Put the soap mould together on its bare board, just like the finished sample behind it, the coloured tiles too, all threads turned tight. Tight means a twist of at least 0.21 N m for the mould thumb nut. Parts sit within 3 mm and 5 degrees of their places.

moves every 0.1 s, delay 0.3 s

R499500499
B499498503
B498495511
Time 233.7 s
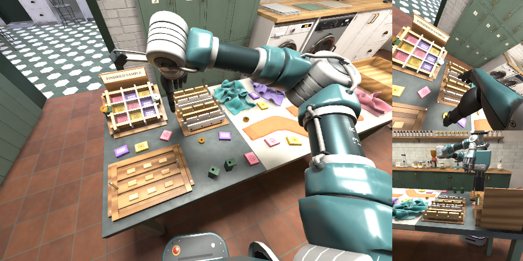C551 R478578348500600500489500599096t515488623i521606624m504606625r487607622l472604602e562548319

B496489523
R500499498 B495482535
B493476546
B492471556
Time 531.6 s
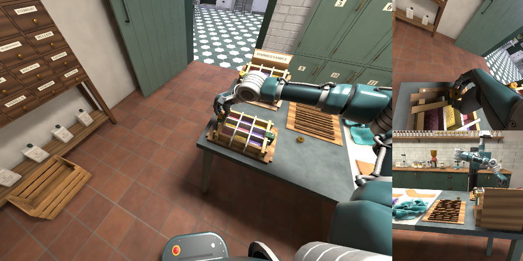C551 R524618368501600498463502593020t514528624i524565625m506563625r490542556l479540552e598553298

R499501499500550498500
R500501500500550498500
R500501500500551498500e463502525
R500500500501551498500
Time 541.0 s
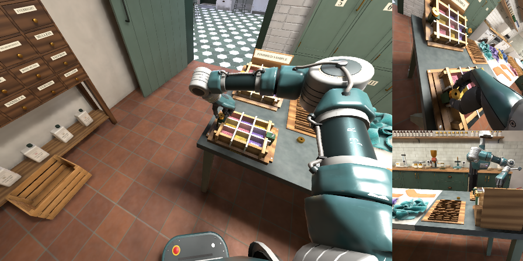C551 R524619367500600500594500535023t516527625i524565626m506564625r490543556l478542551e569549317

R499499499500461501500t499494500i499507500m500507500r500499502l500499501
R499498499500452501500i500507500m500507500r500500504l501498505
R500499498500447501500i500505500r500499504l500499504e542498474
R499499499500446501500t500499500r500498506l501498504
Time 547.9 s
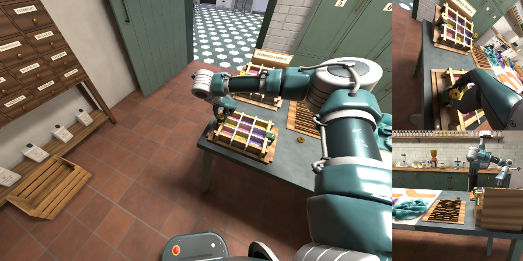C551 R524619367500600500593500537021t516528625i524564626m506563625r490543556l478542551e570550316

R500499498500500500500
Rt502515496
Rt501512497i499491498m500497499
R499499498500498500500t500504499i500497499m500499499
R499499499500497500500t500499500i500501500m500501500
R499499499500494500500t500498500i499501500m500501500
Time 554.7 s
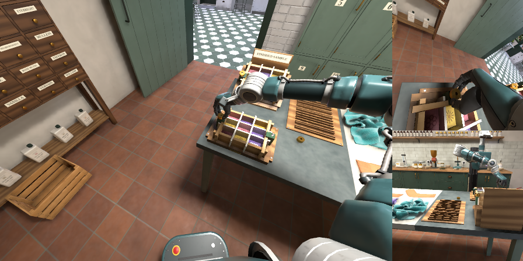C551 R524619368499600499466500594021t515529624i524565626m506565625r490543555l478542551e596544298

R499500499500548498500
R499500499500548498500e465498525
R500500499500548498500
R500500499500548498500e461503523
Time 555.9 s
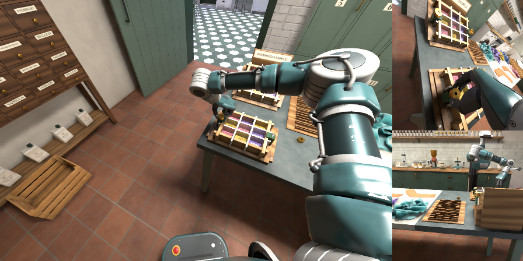C551 R524619367500600500595500533021t517528624i524565626m507565625r490543555l478542551e568546317

R500499499500493500500t500499500i500501500m500501500e501495499
R500499499500490499500t500499500
R500499498500482500500t500499499i500502500m500503500
R500500499500474500500t499499500i500502500m500503500
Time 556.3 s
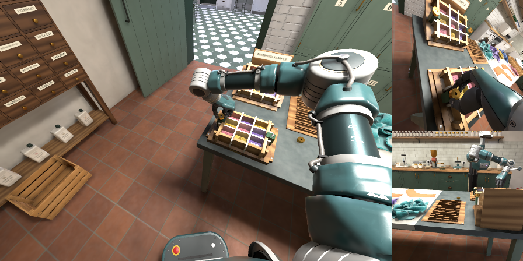C551 R524619367500600500594500535022t517528624i524565626m506564625r490543555l478542551e568546317

R499499499500462501500t499496500i500505500m500505500
R499499499500453501500t499493500i500507500m500506500r500499502l500499501e534495481
R499499498500448501500t499495500i500505500r500498506l501498505
R499499498500446501500i499502500r500498505l500498504
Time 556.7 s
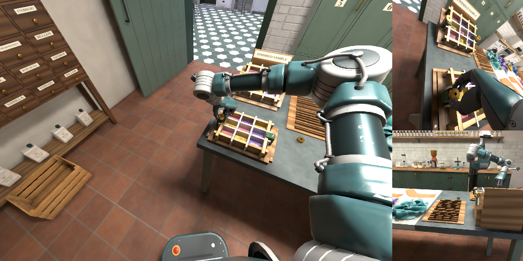C551 R524619368500600500575500566028t517525624i524569626m506568625r490543555l478542551e575544313

R499500499499446501500t499500500r500498507l501498506e537503473
R499499499500447501500
R499499499500453501500r500499505l501500504
R499499499500459501500r500500502l500500502e515496485
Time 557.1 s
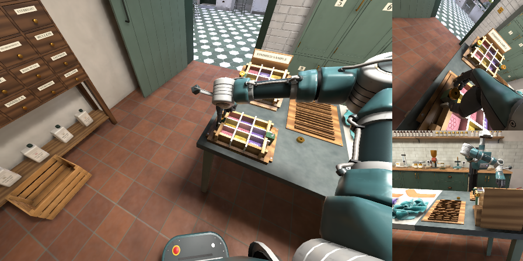C551 R524619367501600499511501599038t516520624i524573626m506573625r490541561l478539555e590543303

R499499500499463501500
R499498500500465502500l500500501
R499499500500466502500
R499499500500467501500r500500501e506525499
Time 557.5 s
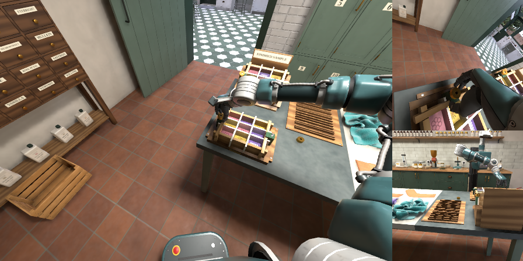C551 R524619367501600499452501588038t515520624i523573626m506573625r490540566l478539559e596542297

R499499499500465501500e503535503
R500500498500461501500
R500500499500457501500
R498499499500452501500
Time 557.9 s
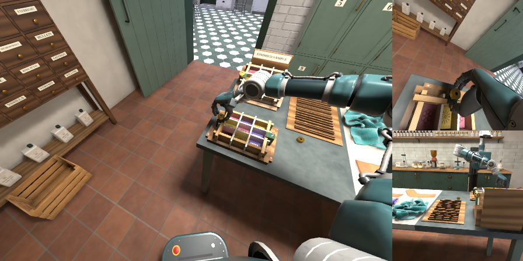C551 R524619368501600500422501562038t515520624i523573626m506573625r490540566l478539560e599550297

R498499499500448501500e470513527
R498499499500447501500
R499499500500446500500
R499500500500446500500
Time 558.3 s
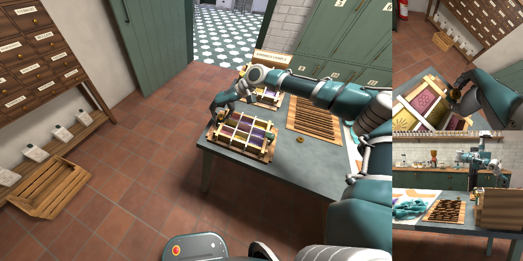C551 R524619368500600500400500506038t515520624i523573626m506573625r490540566l478539560e591559304

R499500500499450500500e448502527
R499500499499460499500
R500498499500471499500
R501499498501483499500
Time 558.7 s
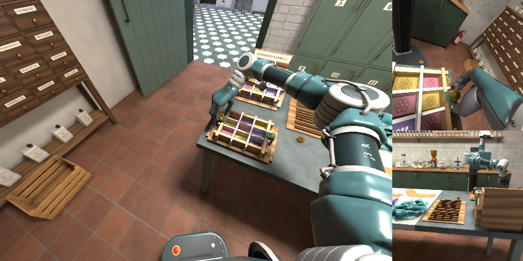C551 R524619368499600500422499437038t515520624i523573626m506573625r490540566l478539560e574561315

R500500499500492499500
R500500499500497499500
R499500499500499499500
hold
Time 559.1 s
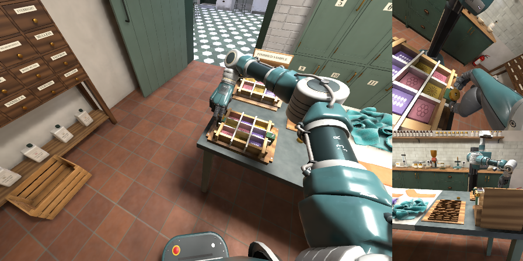C551 R524619368499600500450499414038t515520624i523573626m506573625r490540566l478539560e566561318

hold
Rt500501500i500498500
Rt500505500i500494500m500496500
hold
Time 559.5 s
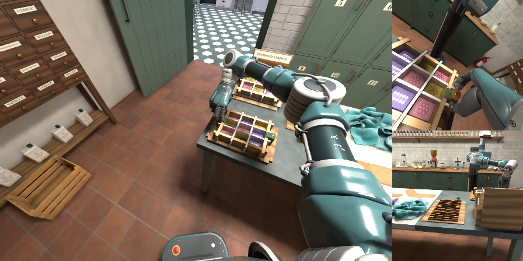C551 R524619368500600500451500413037t515520624i523573626m506573625r490540566l478539560e565561318

Rt500505500i500494500m500496500
Rt500504500i500494500m500496500
Rt500504500i500494500m500496500
Rt500504500i500499499m500496500
Rt500499500m500496500
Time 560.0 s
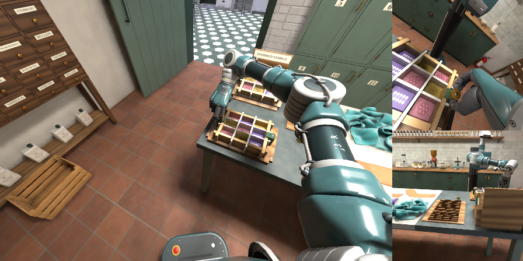C551 R524619368500600500451500413027t515525624i524567626m506569625r490540566l478539560e565561318

Rt500503499i500495499m500499500
Rt500509498i499491499m500497499r500500498l501500498
Rt501514497i499490498m500495498r500500497
R499499499500507500500t501513497l501500497
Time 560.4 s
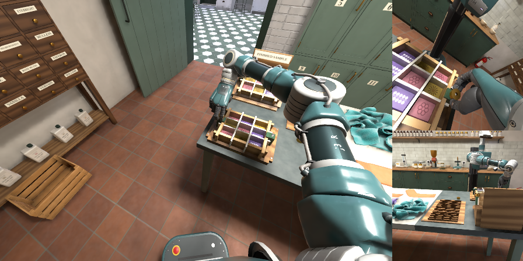C551 R524619368500600500451500413025t515526625i524566625m506566626r490540566l478539560e565561318

R499500499500517499500i499491497r500500497l501500497
R500500498501529499500r500500497e528499488
R500500498501539499500l501500498
R500500498501545500500t503514497i498491498m499495498r500500497l500500498
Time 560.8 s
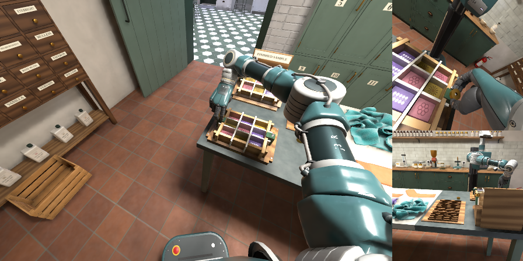C551 R524619368500600499446500416022t515528624i524564626m506565625r490540564l479539557e568561317

R500500498501547500500t504516496i498490498m499494498l500500498e542497476
R500500498501547500500t505518495i497489497m500493497r500501497l500500498
R499501498501547500500r500501497l500501498
R499501498501548500500
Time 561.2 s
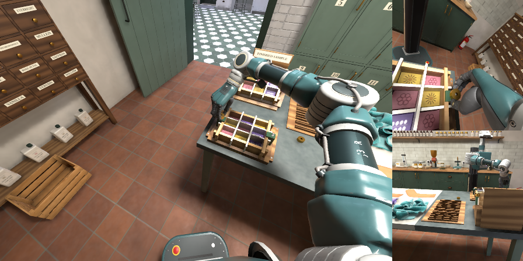C551 R524619368501600500407501464021t514528624i525564626m506565625r490540560l479539554e584560309

R500501498500548499500r500501498e524484477
R500501498500544499500
R500502498501539499500r500501499l500501499e509475489
R500502498501536499500
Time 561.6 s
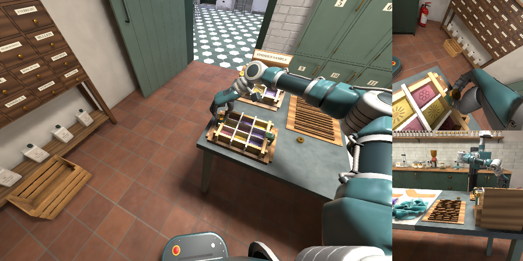C551 R524620368500600500404500528021t514528624i524564626m507565625r490541557l479540552e596557300

R500502497500535499500e502487496
R500502498500534499500t505517495m499493498r499502499l500501499
R500502498500535499500
R500501498501538498500
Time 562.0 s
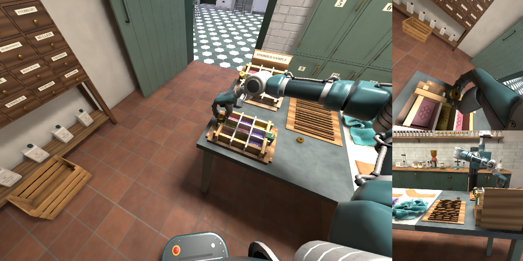C551 R524620368500600500427500568021t514528624i524564626m507565624r490541556l478541551e599548296

R500501498501542498500
R500501498501545498500
R500501498500547498500e475499522
R500501498500547498500
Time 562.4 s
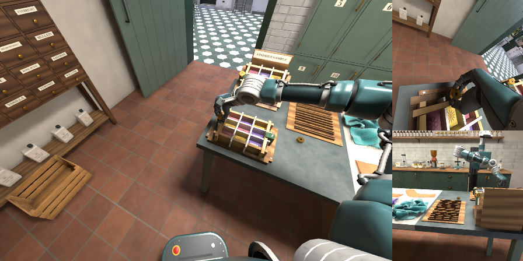C551 R524619368499600500468500595021t516528624i524565626m506565625r490543556l478542551e597547298

R500500498500547498500e465498526
R500500498500548498500
R499500499500548498500t501517495i498487496
R499500499500547498500e461505522
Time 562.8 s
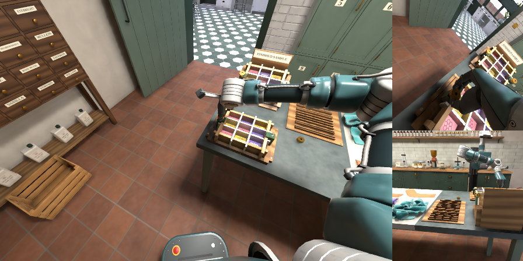C551 R524619368499600500531500595021t517528624i524565626m506564625r490543556l478542550e586546307

R499500499500544498500
R500499498500533499500
R500499498500520499500t500512497i499490497m500497499
R500499498500509499500t501513496
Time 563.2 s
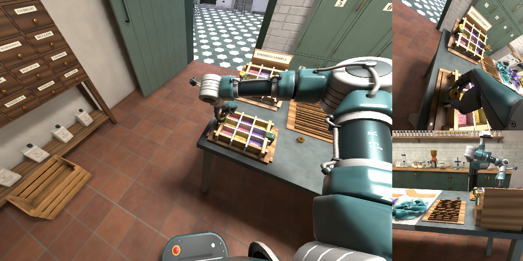C551 R524619368500600500587500550021t516528624i524564626m506564625r490543556l478542550e572548315

Rt501515496i498489497m500496498
Rt501517495m500495498
Rt501518495i497488497
hold
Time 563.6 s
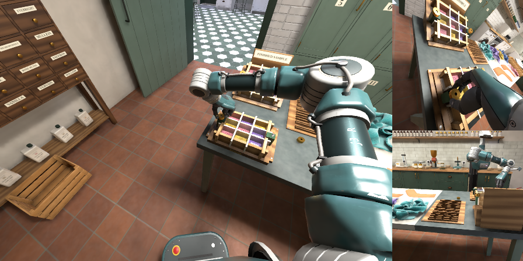C551 R524619367500600500595500532021t516527624i525564626m506564625r490543556l478542550e568550317

R500500499500499500500t500509498i499494498m500497499
R500500499500497500500t500499500i501500500m500499500
R500500498500495500500i500501500m500501500
R499500499500492500500t500499500i500502500m500502500
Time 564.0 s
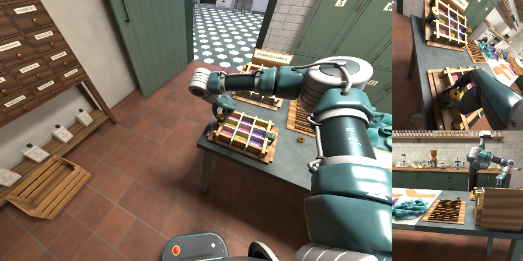C551 R524619367500600500595500532021t516528624i524564626m506564625r490543556l478542550e568550317

R499499499500486500500t500498500i499502500m500503500
R499499499499478500500t500497500i500503500m500504500e514493493
R499499499499467501500t499493500i500509499m500507500r500498504l500499503
R499499500500454501500t499495500i500507499r500499504
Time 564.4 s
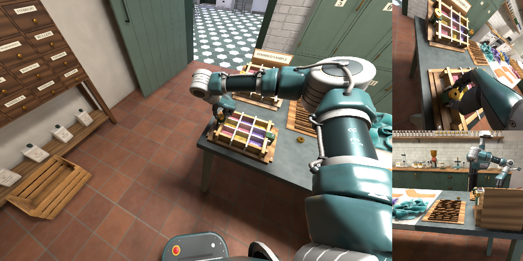C551 R524620367500600500592500540025t516526625i524566626m506565625r490543556l478542550e570549316

R500499499500444501500t499497500i500504499m500505500r500498507l501498506e544497474
R500499498500441501500r500500504l501499503
R499499498499441501500r500500504l501498504e541498469
R499499499499442501500r500500502l501499503
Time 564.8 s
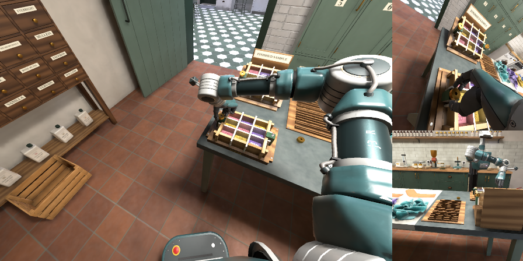C551 R524619368500600499551500586038t515520625i524574625m506572625r490542560l478541554e583547309

R499498500500446502500m501500501r500500502e524495477
R499499500500455502500r500500502
R499498499500463502500l500500501
R499499499500466502500r500499501
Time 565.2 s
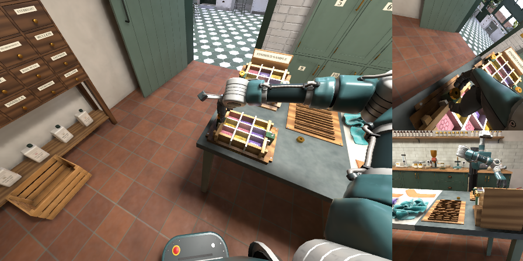C551 R524619367502600499483502599039t515520625i524574625m506573625r490541564l479539558e596546299

R500499500500466501500
R500499500500466501500r500499501e502519501
R499499499500466501500
R499500499500463501500
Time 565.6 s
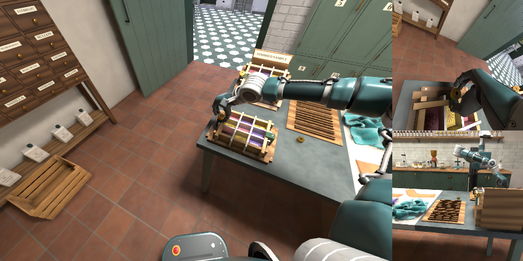C551 R524619367500600499436501576039t515520625i524574625m507573626r490541565l479539559e599547296

R498499499500458501500
R499499499500454501500
R499499499500448501500e470515526
R499500500500443501500
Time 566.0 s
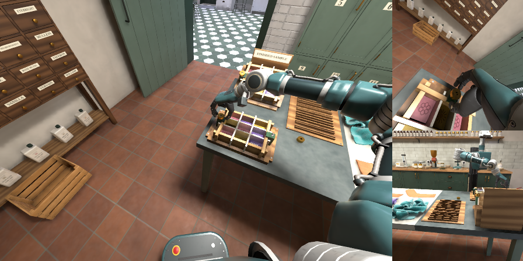C551 R524619368501600500407501537038t515520625i524574625m507573626r490540566l479539559e596555299

R498499500500441501500
R498500499499442500500e445505531
R499499499499452500500
R500499499500466499500
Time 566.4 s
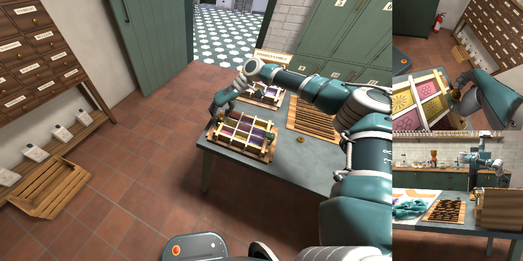C551 R524619368500600500406500465038t515520625i524573625m507573626r490540566l479539559e582561311

R501500499500480499500
R500499499500489499500
hold
hold
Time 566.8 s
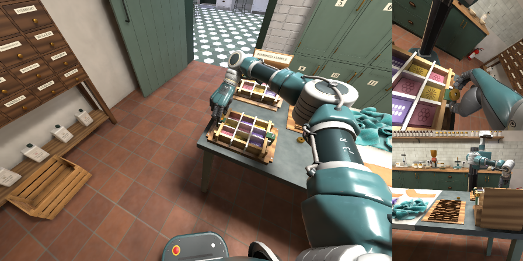C551 R524620368499600500442499419038t515520625i524573625m507573626r490540566l479539559e568562317

hold
Rt500506500i499495500m500494500
hold
Rm500494500
Rt500505500i500495500m500494500
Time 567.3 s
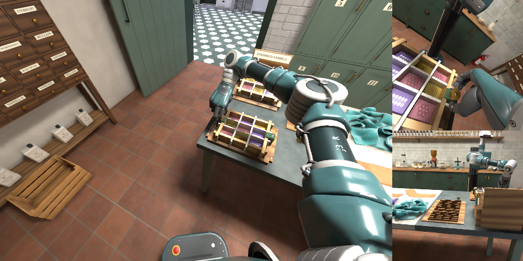C551 R524620368500600499447499415038t515520625i524573625m507573626r490540566l479539559e567562318

Rt500504500m500494500
Rt500502500i500496500m500497499
Rt500499500i500495500m500499499
Rt500507498i500498499m499495498r500500499
